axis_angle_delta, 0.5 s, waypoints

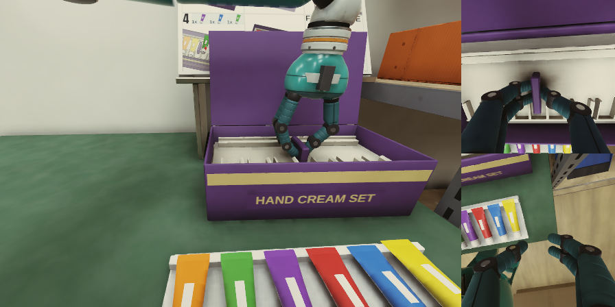R 371 -190 148, 1 0 -100, 32 -95 0, 32, tips 0 -25 146, 12 24 147, -12 24 147. L 524 41 83, 0 5 -100, 32 -95 -5, 6, tips 0 10 145, 12 -14 145, -12 -12 146. Base. Head 23 25. Camera 193 36 214, 84 35 -42, 39 -92 0

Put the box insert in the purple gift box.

right position: -1.8 -2.8 -1.6; rotation: -0.97 -0.25 -0.01 3.2; gripper: 3.2; thumb: 0.0 0.0 0.0; index: 0.0 0.0 0.0; middle: 0.0 0.0 0.0
left position: 0.0 0.0 0.0; rotation: 0.77 0.57 -0.29 0.2; gripper: 1.4; thumb: 0.0 0.5 0.0; index: 0.0 -0.5 0.1; middle: 0.0 -0.5 0.1
base: 0.0 0.0 0.0
head: 0.1 -0.1
